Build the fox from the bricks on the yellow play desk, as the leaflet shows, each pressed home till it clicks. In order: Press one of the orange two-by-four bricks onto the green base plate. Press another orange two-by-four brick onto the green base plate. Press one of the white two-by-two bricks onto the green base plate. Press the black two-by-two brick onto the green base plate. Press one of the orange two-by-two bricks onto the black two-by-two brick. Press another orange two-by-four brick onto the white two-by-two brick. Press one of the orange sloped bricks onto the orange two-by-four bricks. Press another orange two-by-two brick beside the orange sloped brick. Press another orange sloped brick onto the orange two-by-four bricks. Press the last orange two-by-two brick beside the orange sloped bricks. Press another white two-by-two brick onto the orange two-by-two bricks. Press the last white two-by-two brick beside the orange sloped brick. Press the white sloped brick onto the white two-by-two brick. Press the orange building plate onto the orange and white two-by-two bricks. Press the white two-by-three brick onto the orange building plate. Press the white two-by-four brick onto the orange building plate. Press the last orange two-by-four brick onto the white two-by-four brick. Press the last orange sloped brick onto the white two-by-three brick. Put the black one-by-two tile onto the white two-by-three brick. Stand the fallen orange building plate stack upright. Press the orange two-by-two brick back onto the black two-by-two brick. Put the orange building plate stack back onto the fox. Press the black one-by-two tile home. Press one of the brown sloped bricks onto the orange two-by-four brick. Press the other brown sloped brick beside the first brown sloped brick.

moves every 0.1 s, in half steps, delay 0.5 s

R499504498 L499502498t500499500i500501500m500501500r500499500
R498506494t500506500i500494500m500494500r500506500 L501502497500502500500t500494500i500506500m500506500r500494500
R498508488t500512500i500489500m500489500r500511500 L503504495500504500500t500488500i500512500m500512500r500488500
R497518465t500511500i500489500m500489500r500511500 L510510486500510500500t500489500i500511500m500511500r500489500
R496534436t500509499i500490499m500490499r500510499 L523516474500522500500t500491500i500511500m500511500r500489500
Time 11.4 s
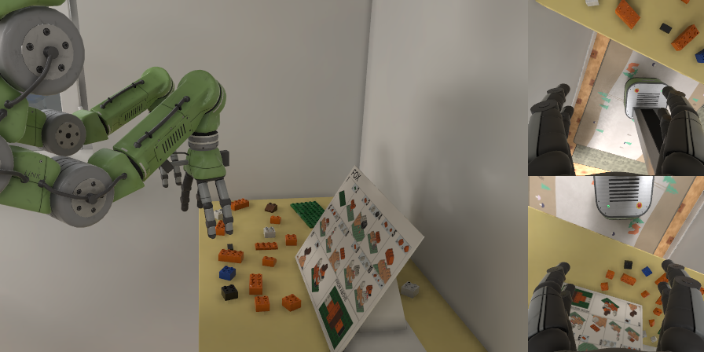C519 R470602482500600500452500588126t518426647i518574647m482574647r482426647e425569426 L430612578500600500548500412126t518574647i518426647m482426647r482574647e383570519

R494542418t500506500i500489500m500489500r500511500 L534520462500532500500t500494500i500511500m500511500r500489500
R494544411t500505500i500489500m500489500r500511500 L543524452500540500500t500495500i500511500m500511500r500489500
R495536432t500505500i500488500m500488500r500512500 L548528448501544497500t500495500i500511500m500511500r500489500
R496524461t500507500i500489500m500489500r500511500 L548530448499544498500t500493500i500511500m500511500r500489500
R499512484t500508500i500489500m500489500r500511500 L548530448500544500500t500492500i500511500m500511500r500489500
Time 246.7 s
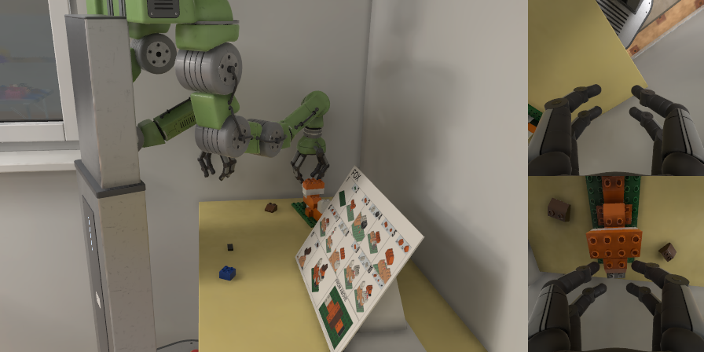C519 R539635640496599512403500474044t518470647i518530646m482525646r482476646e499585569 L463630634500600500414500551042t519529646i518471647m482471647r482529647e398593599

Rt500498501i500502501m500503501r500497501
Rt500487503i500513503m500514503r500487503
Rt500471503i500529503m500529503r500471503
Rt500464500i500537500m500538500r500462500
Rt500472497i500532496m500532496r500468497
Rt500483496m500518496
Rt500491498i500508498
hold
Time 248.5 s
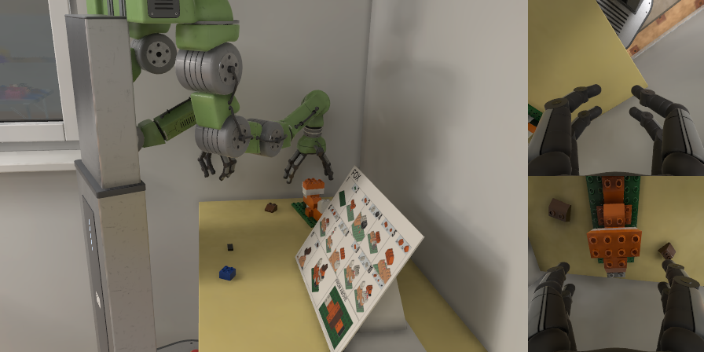C519 R539633639496599512403500474126t518426647i518574647m482574647r482426647e499585569 L463630634500600500414500551042t519529646i518471647m482471647r482529647e398593599

R445526429496544501500t500505500i500490500m500489500r500511500
R445528429496546501500t500506500i500488500m500488500r500512500
R445528429496546501500t500507500i500488498m500488497r500501500
R443534428495546504500t500508500i500489494m500488493
R442542426494546506500t500508500i500488487m500487486
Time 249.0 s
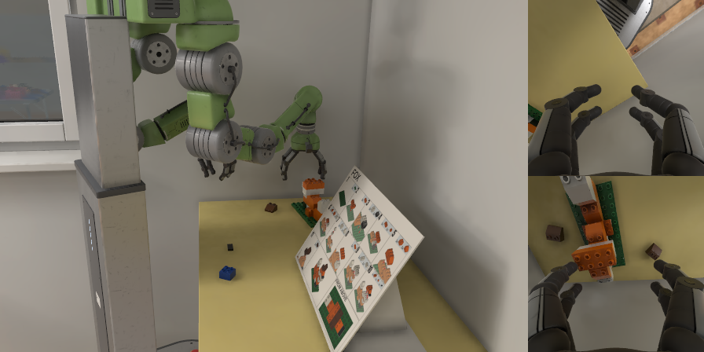C519 R532630630499599512400500495106t518439647i518561647m482561647r482439647e492589560 L463630634500600500414500551042t519529646i518471647m482471647r482529647e398593599

R442548424494546508500t500508498i500488486m500488487
R440554421495546512500t500508495i500491490m500496493
R440560419495548516500t500508492i500496496m500497497
R438564419495550518500t500509489i500498499m500498499r500513506
R438568419499550521500t500511492m500500499r500518508
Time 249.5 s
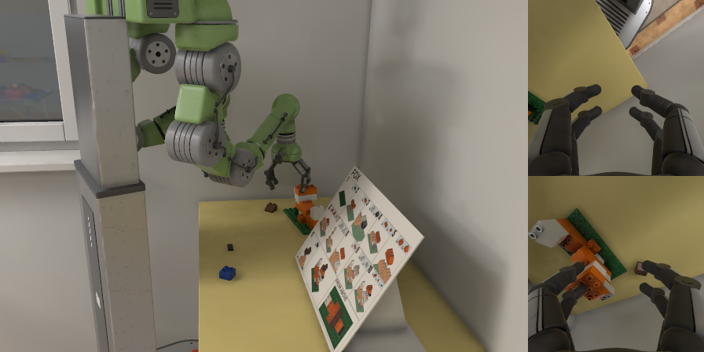C519 R519633612506599511407502536077t518449646i518542644m482542643r482444645e479598542 L463630634500600500414500551042t519529646i518471647m482471647r482529647e398593599

R437570415502548525500t500512499i500489496m500491497r500539510e463508418
R436572414507550527500t500498507i500494498m500496499r500537511
R434576412509552529500r500541512
R508504499502500499500t500495504i500499500m500500501r500547514
R511502496504502501500t500501501m500499500r500550516
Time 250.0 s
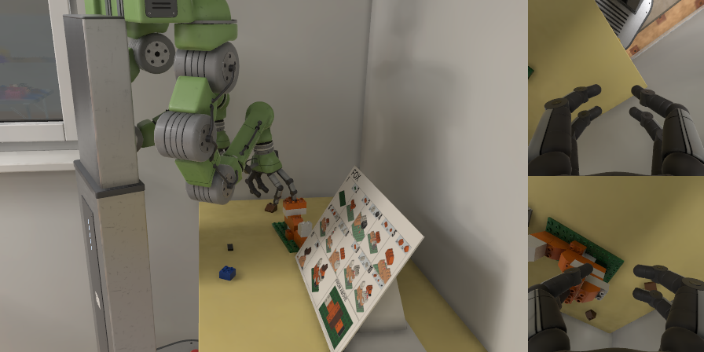C519 R505636594515599505430507571051t519463638i518530631m482530631r482420638e469602523 L462630634500600500414500551042t519529646i518471647m482471647r482529647e398593599

Rt500503499i500498499m500497499r500539508
Rt500505495i500495499m500495498r500533505
Rt500504495m500496498
Rt500502496r500534505
R497520497t500501498i500498500m500498500r500535505
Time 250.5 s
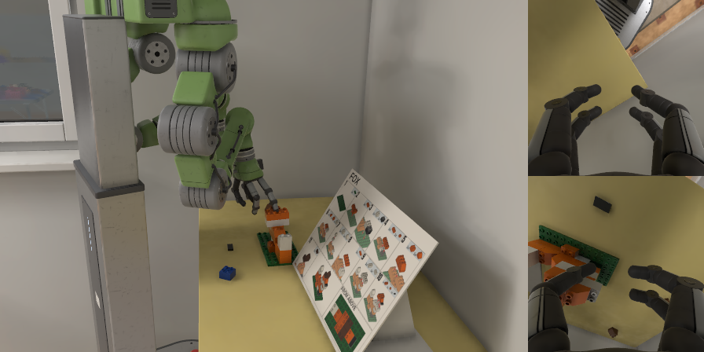C519 R495638583521598495446516583042t519465641i518523629m482526630r482418639e467600514 L463630633500600500414500551042t519529646i518471647m482471647r482529647e398594599

Rt500498499i500502501m500502501r500529505
R496518499t500498499i500501501m500501501r500529505
R496518499t500499499
R497516497t500500499r500529505
R497514497t500500499
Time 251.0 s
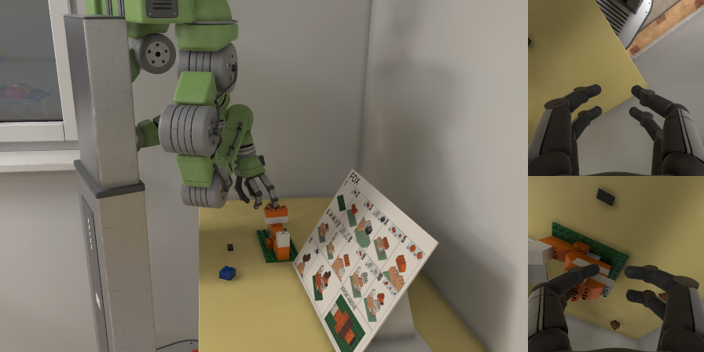C519 R496636583520598497446514583031t519471636i518518628m482521628r482428642e467600514 L463630634500600500414500551042t519529646i518471647m482471647r482529647e398593599

R497514499
R497514499r500528504
R497512499
Rr500527504
Rt500500499i500499500m500499500
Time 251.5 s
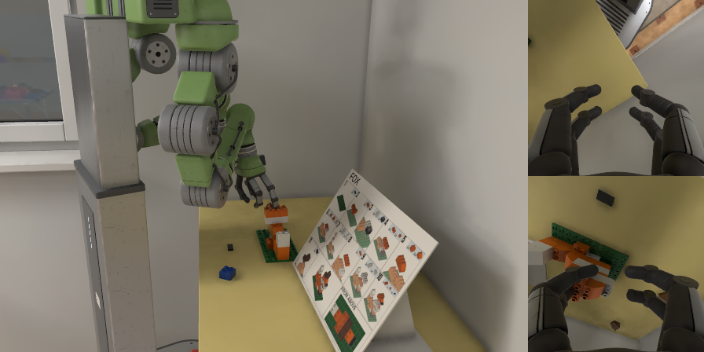C519 R496636583519598497446512584033t519470635i518519628m482522629r482429642e466600514 L463630634500600500414500551042t519529646i518471647m482471647r482529647e398593599

hold
Rr500525504
hold
hold
hold
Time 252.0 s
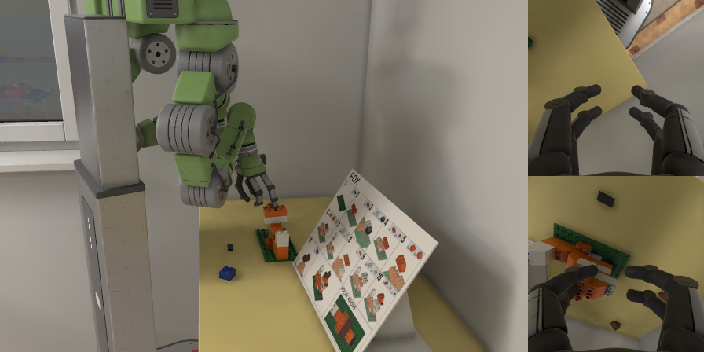C519 R496635583517598498447511584033t519470634i518519628m482522629r482434643e466599513 L463630634500600500414500551042t519529646i518471647m482471647r482529647e398593599

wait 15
R495520497502502508500
R489526491505508509500
R476542470506520513500t500501500
R459562446508532518500t500501499i500504500m500501500r500526503
R446588425510542524500t500502498m500500499r500527504
R442608412514548531500t500502498i500502499m500499499r500534506
R514506498504502499500t500501500i500496500m500498500r500536509
Rt500501499i500492500m500495500r500538508
R503508503t500503498i500492500m500495500r500529503
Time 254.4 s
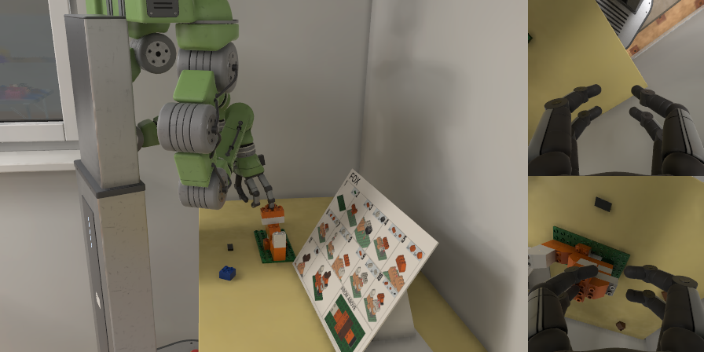C519 R494635581518598498454510588032t518470633i518518628m482521629r482433641e466600512 L463630634500600500414500551042t519529646i518471647m482471647r482529647e398593599

Rr500523502
Rt500503499i500508501m500505501r500526502
Ri500508500m500505500r500527501
R498516501t500502500i500506500m500504500r500529501
R497514499i500501499m500500499r500530501
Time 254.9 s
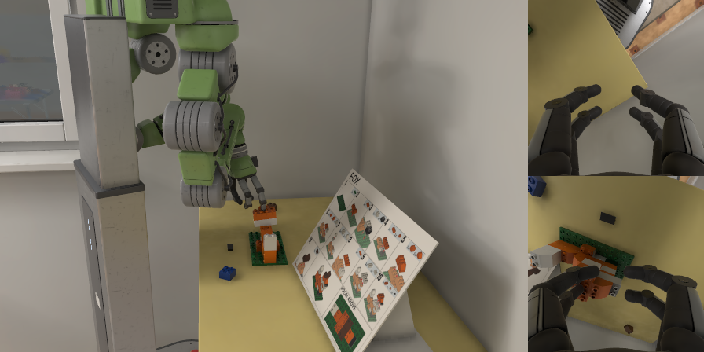C519 R490635577520598493458515590027t518472631i518516628m482518628r482442644e467598509 L463630634500600500414500551042t519529646i518471647m482471647r482529647e398593599

R499512498t500502500i500488499m500491499r500526501
Rt500500501i500490500m500493500r500521501
R499514503t500494502i500511503m500511503r500522490
Rt500494501m500514503r500525482
R498516501504500505500r500521480
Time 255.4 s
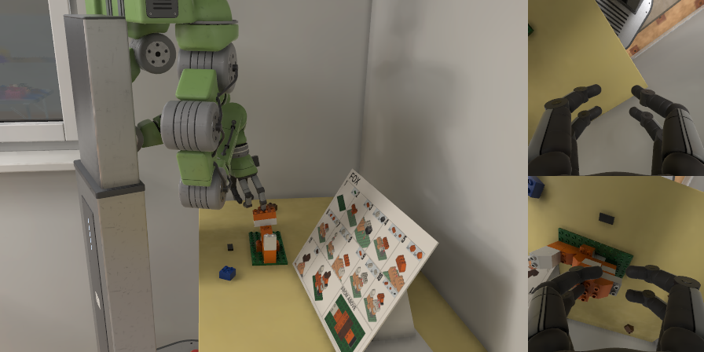C519 R490634577519598495459513590028t518476629i518520628m482521628r482444644e466598509 L463630634500600500414500551042t519529646i518471647m482471647r482529647e398593599

R497512497503502503500i500506500r500507490
R493520485504508505500t500499500r500499500
R484536471505516509500r500496505
R477552461508524512500
R468578447507530516500r500493508
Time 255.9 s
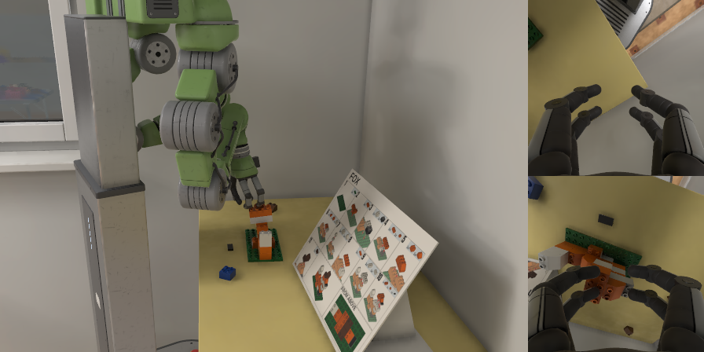C519 R490635577516599496459511590037t518472631i518525631m482526631r482471632e466599508 L463630634500600500414500551042t519529646i518471647m482471647r482529647e398593599

R466594442506530517500r500488513
R478594451505524515500r500478523
R489556474508516512500r500490507
R494530487504508507500r500498501
R494514496r500502499
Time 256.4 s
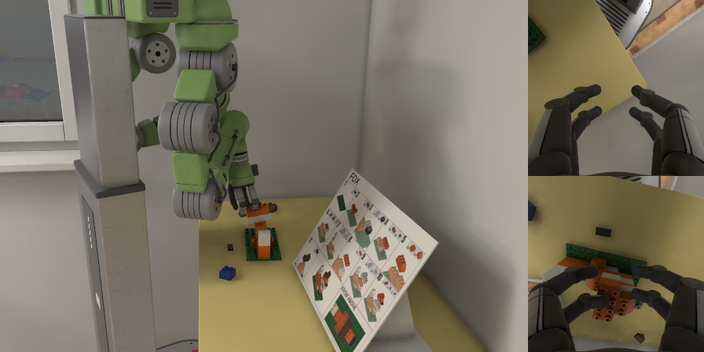C519 R486640572511599500471503596042t518471630i518529631m482529631r482486614e464602502 L463630634500600500414500551042t519529646i518471647m482471647r482529647e398593599

R496506499
hold
hold
hold
hold
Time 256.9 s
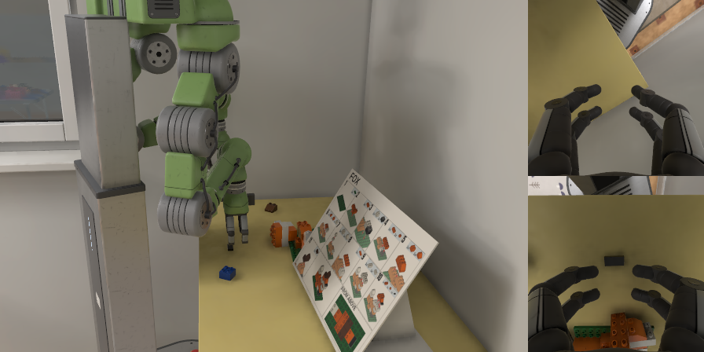C519 R482655564502600504487497599042t518471631i518529631m482529631r482469632e458605489 L463630634500600500414500551042t519529646i518471647m482471647r482529647e398593599

hold
hold
hold
R500506500
hold
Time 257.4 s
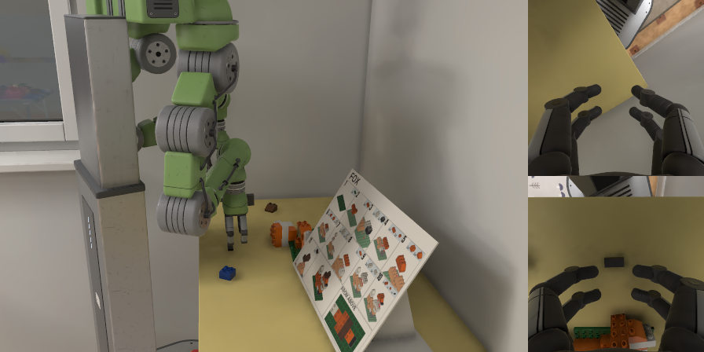C519 R481655564502600503487497599042t518471631i518529631m482529631r482471631e458605489 L463630634500600500414500551042t519529646i518471647m482471647r482529647e398593599

R500506500
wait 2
R500506500497500499500
R500510500
R499516498497502499500
R499520498497502497500
R500522500497500497500
R500522500
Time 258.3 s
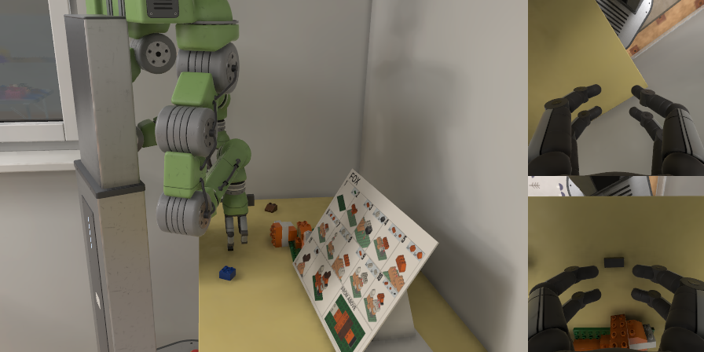C519 R482656564502600503487497599042t518471631i518529631m482529631r482471631e458605489 L463630634500600500414500551042t519529646i518471647m482471647r482529647e398593599

R499522498
R499520498
R500516500
R500512500
hold
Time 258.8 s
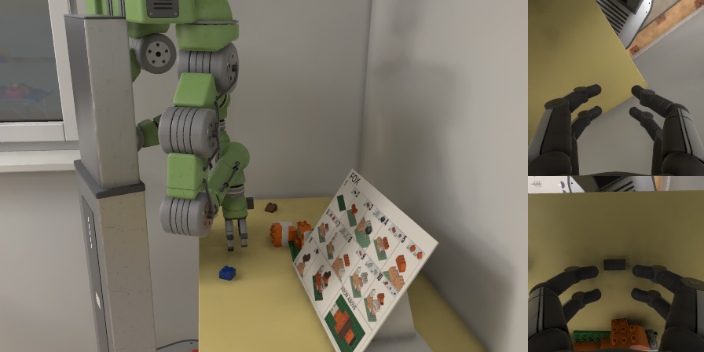C519 R482659564504600501488500599042t518471631i518529631m482529631r482471631e460606489 L463630634500600500414500551042t519529646i518471647m482471647r482529647e398593599

hold
Rt500503500i500498500m500497500r500503500
Rt500509500i500492500m500491500r500509500
Rt500501500i500499500m500499499r500502499
Rt500502499i500496499m500496498r500504498
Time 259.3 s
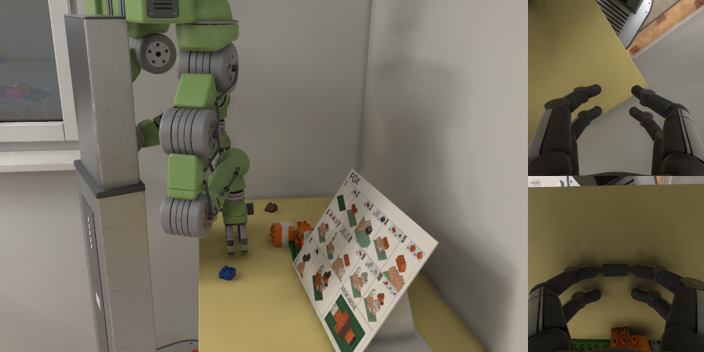C519 R482663563504600500488500599042t518471631i518529630m482529631r482471631e460606489 L463630634500600500414500551042t519529646i518471647m482471647r482529647e398593599

Rt500503498i500493497m500494497r500506497
Rt500505498i500492497m500492497r500508497
Rt500505499i500493498m500493498r500507498
Rt500503500i500497500m500498500r500502500
Rm500500501r500500501
hold
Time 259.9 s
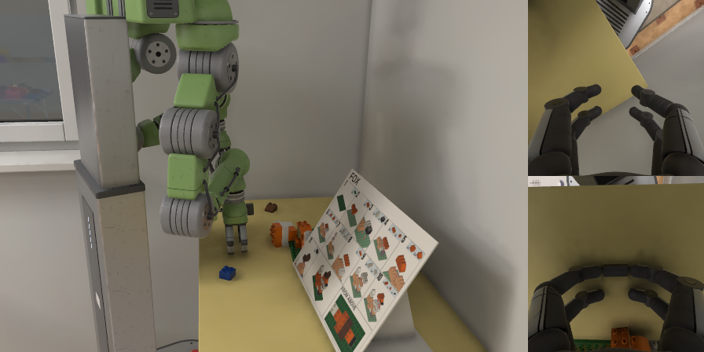C519 R482663563504600500488500599034t518475630i518525630m482524630r482476630e460606489 L463630634500600500414500551042t519529646i518471647m482471647r482529647e398593599

hold
R500506500
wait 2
R500500500
R500494500
R500492500499500498500t500505499i500494499m500498500r500502500
R500490500i500493499m500497500r500503500
R500492500t500506498i500492497m500496499r500504499
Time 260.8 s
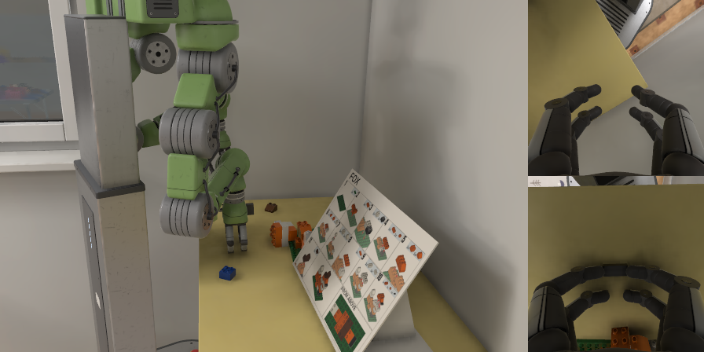C519 R482663563504600500488500599026t518478630i518521629m482517628r482483628e459606489 L463630634500600500414500551042t519529646i518471647m482471647r482529647e398593599

R500492500t500507498i500490496m500495499r500505499
R498480501t500508497i500489495
R501462502500498500500t500507497i500490496
R509452514500492500500t500506497i500492497m500501501r500499501
R520450529500482500500t500505498i500493498m500503502r500497502
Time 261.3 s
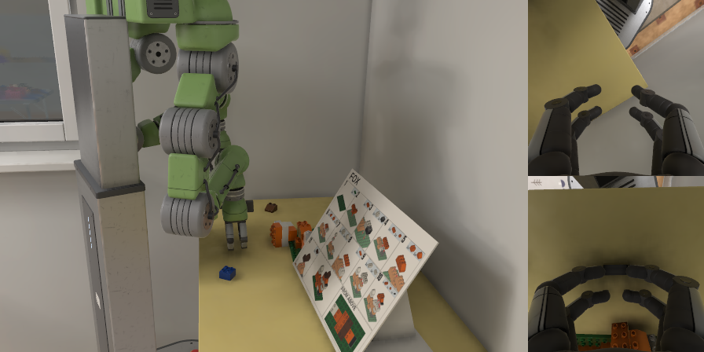C519 R482660563504600500488500599025t518479630i518521630m482516628r482484628e460606489 L463630634500600500414500551042t519529646i518471647m482471647r482529647e398593599

R536460553498468501500t500504498i500494498m500504502r500496502
R552472576498456501500t500503498i500495498m500504501r500496501
R561478592500446500500m500503501
R565482597501442497500t500502499i500496499r500498501
R568484598501440497500m500502501r500498501
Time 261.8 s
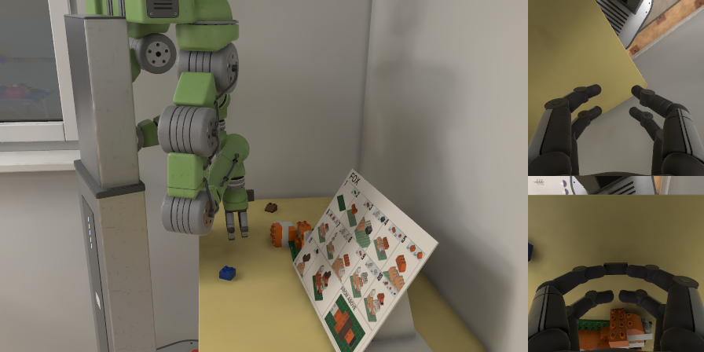C519 R483651565504600501485500599025t518480631i518521631m482511628r482489628e460605491 L463630634500600500414500551042t519529646i518471647m482471647r482529647e398593599

R568484598501440497500e546468603 Le502490499
R567484596502440499500i500497498
R567484596502440499500
R568484598503440497500t500503498i500495497m500499499r500501499
R568482598503440497500t500504498i500494497m500497499r500502499
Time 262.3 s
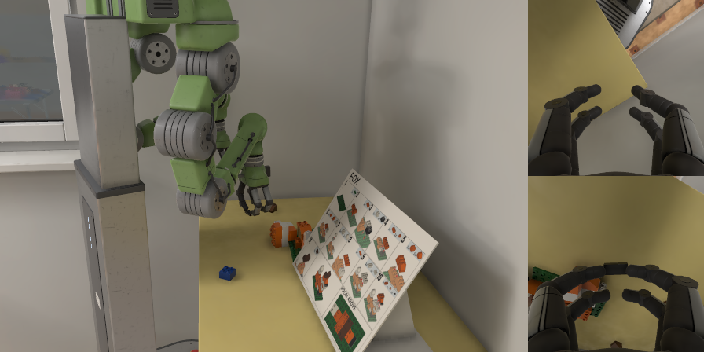C519 R496642586503600502446500584025t518480631i518521631m482516630r482484630e466606517 L463630634500600500414500551042t519529646i518471647m482471647r482529647e398593599

R568482598502440499500t500505498i500492497m500496498r500504498
R566484598502440499500t500506497i500491496m500496498r500504498
R564486595504442499500
R561488590504446499500t500505498i500492497m500499500r500501500
R546496571504456499500i500493497m500501501r500499501
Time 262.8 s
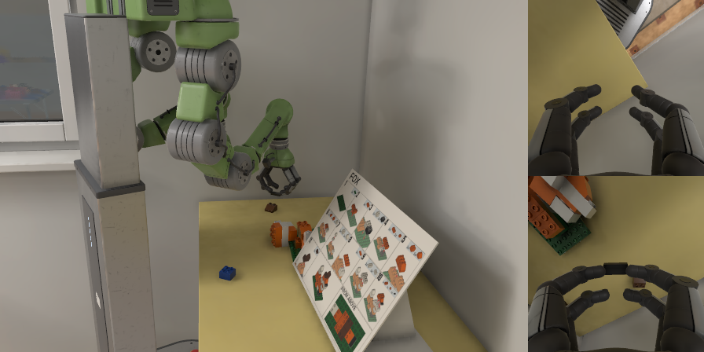C519 R515637613502600503409500542025t518479631i518521631m482517630r482483630e480598545 L463630634500600500414500551042t519529646i518471647m482471647r482529647e398593599

R531506551504468499500t500504498i500494498m500502501r500498501
R517512526503482497500i500495498m500503501r500497501
R506512511t500503498i500496498m500503501r500497501
Ri500496499
Rt500502499i500497499m500502501r500498501
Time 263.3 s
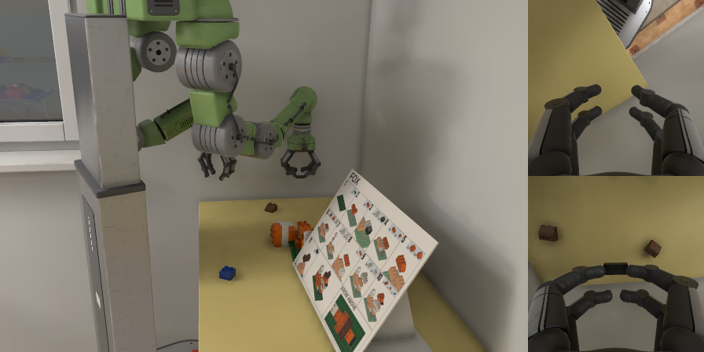C519 R533632639499600504401499489025t519479631i518521631m482513628r482487628e495585570 L463630634500600500414500551042t519529646i518471647m482471647r482529647e398593599

R499504498
Rt500503499i500496498m500500501r500500501
Ri500494497m500498499r500502499
Rt500504498i500493497
Ri500494497
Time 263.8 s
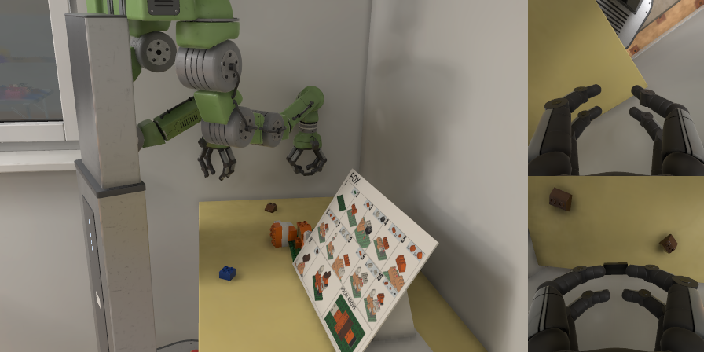C519 R537633646499600505403500474025t518480631i518521631m482516629r482484629e499581577 L463630634500600500414500551042t519529646i518471647m482471647r482529647e398593599

hold
hold
hold
hold
R499500498
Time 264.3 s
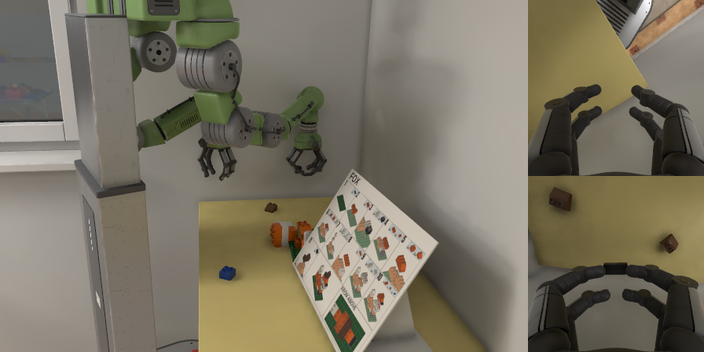C519 R537633646499600505403501474025t519479632i518521631m482515629r482484629e499581576 L463630634500600500414500551042t519529646i518471647m482471647r482529647e398593599

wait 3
R500500500
hold
hold
R499502498
hold
hold
R498502492
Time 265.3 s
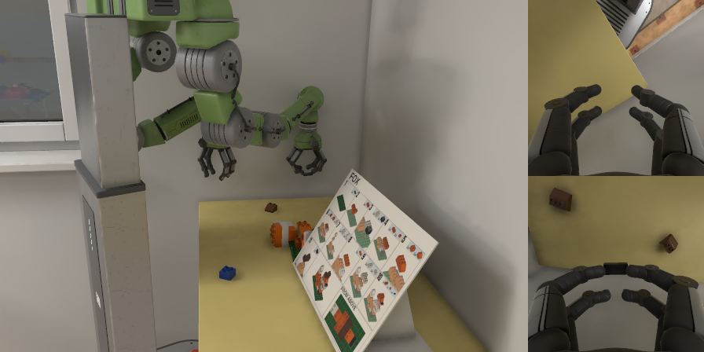C519 R537633646499600505403501474025t519479631i518521631m482515629r482485629e499581576 L463630634500600500414500551042t519529646i518471647m482471647r482529647e398593599

R494502483500502500500
R484502459500508500500
R475502435500512500500
R465502411498516501500
R459502393498518501500
R457504386498520501500
R456506384496522501500
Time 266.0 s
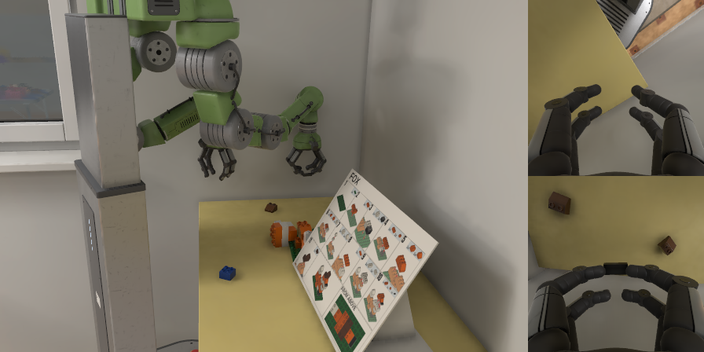C519 R537633644500600505403501476025t519479631i518521631m482515629r482485629e499582575 L463630634500600500414500551042t519529646i518471647m482471647r482529647e398593599

R457506386496520501500
R455504386496520501500
R455504386496522501500
R456506384496522501500
R455506386495520504500
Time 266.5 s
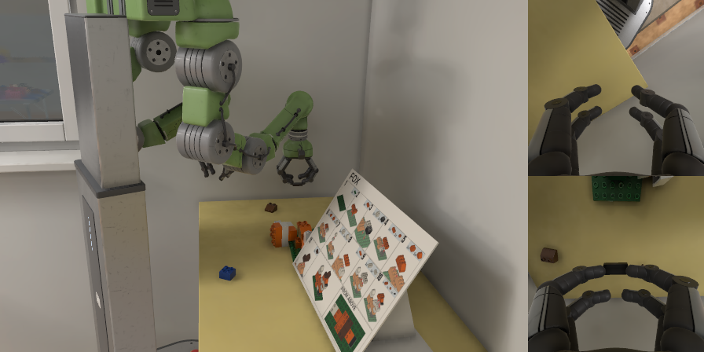C519 R527633617501600505400501492025t519479631i518521631m482515629r482485629e487592554 L463630634500600500414500551042t519529646i518471647m482471647r482529647e398593599

R455506386495520504500
R457506386496522501500e423474420 Le500492500
R456508384496522501500e417476426
R455508386496520501500e414490442 Le503490501
R456506390496520501500
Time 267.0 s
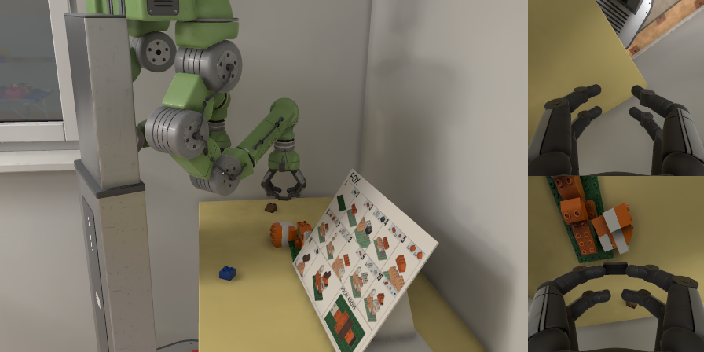C519 R515633586501600504401501512025t519479631i518521631m482515629r482485629e471596528 L463630634500600500414500551042t519529646i518471647m482471647r482529647e399593599

R462506403496518501500
R468506422496514501500
R479508450496508501500
R490508476496504501500
R495508491
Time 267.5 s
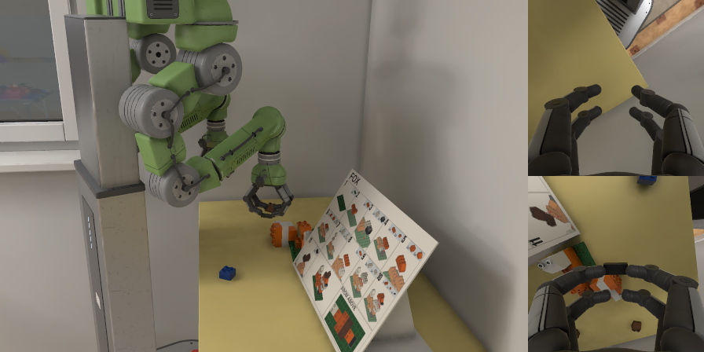C519 R503633555501600503405500531025t519479631i518521631m482515629r482485629e449595507 L463630634500600500414500551042t519529646i518471647m482471647r482529647e399594599

hold
hold
hold
hold
hold
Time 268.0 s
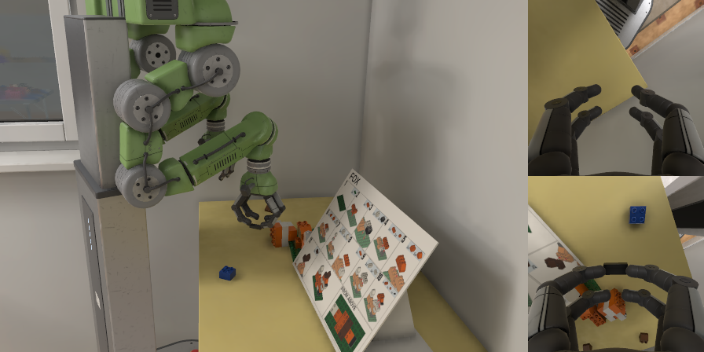C519 R498633540501600501408500539025t519479631i518521631m482515629r482485629e432594505 L463630634500600500414500551042t519529646i518471647m482471647r482529647e399594599

R500506500
hold
R498506501
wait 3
B493494500
B482483500
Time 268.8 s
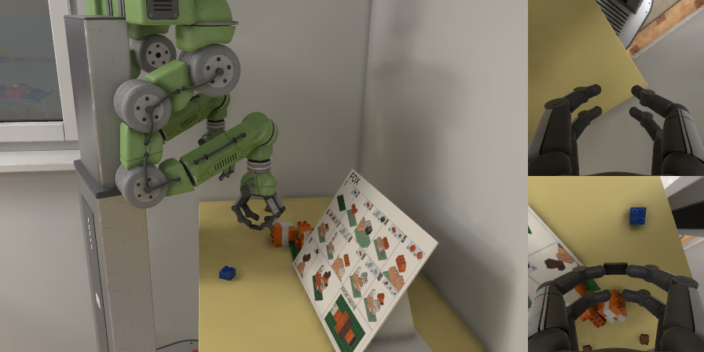C519 R498634540500600500408500539025t519479631i518521631m482515629r482485629e432594505 L463630634500600500414500551042t519529646i518471647m482471647r482529647e399594599

B472473500
B466467500
B465467500
B470472500
B481483500
hold
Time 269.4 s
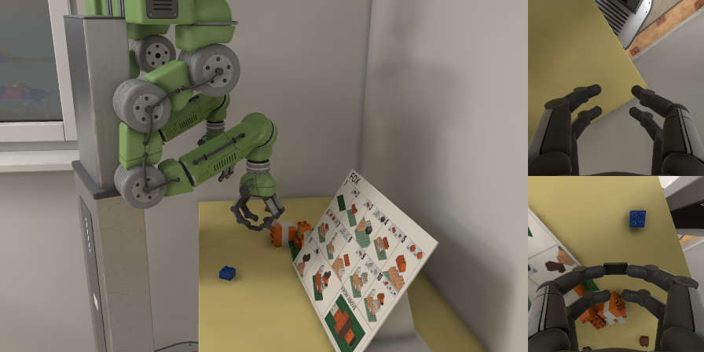C519 R497634538500600499408500539025t519479631i518521631m482515629r482485629e431595501 L462631631500600499414500551042t519529646i518471647m482471647r482529647e397594595

hold
hold
hold
hold
hold
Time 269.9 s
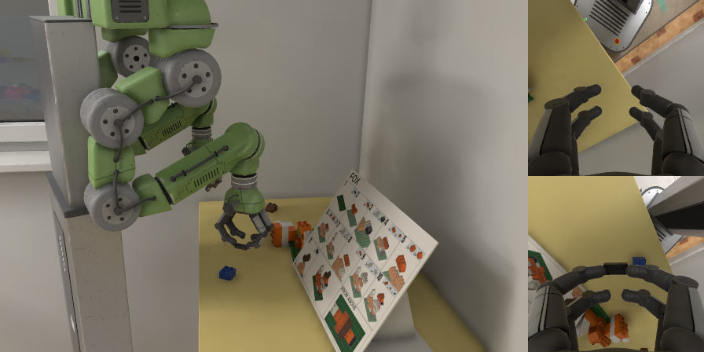C519 R489634512501600501408500539025t519479631i518521631m482515629r482485629e424595479 L454629606500600501414499551042t519529646i518471647m482471647r482529647e391594573

hold
hold
hold
hold
L502504499500498500500
